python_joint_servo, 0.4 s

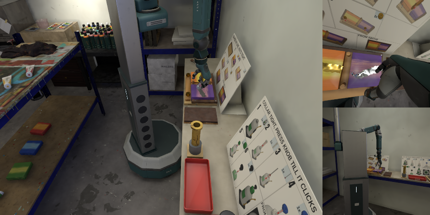R joints 69 59 119 -5 0, 200 -321 114, -19 48 -86, 31 -80 -51, 37, tips 15 11 125, 15 83 125, 6 44 74. Torso joints 898. Base. Camera -359 -1125 735, 29 72 -64, 91 -42 -6
arm.servo_j([1.202, 1.028, 2.083, -0.080, -0.004])
arm.gripper.move(0.037)
arm.move_thumb(0.015, 0.011, 0.125)
arm.move_index(0.015, 0.083, 0.125)
arm.move_middle(0.006, 0.044, 0.074)
torso.move(0.898)
base.move(0.000, 0.000, 0.000)

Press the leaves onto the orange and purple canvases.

arm.servo_j([1.192, 1.017, 2.096, -0.072, 0.000])
arm.move_index(0.015, 0.082, 0.125)
